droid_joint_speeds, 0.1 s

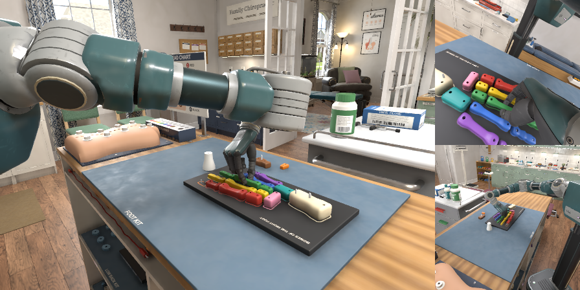R joints 41 74 -49 80 103 -113 -118, 342 -454 47, -21 -14 -97, -62 78 2, 2, tips 15 34 125, 16 57 126, 6 44 66, -10 42 59, -22 41 53. Torso joints 721. Base. Camera -339 -373 362, 95 0 -30, -1 -100 -4

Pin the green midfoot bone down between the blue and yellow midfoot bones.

[-0.02, -0.02, -0.01, -0.02, -0.02, 0.02, -0.02, 1.00, 0.000, 0.000, 0.000, 0.000, 0.000, 0.000, 0.000, 0.000, 0.000, 0.000, 0.000, 0.000, 0.000, 0.000, 0.000, 0.000, 0.000, 0.000, 0.00]
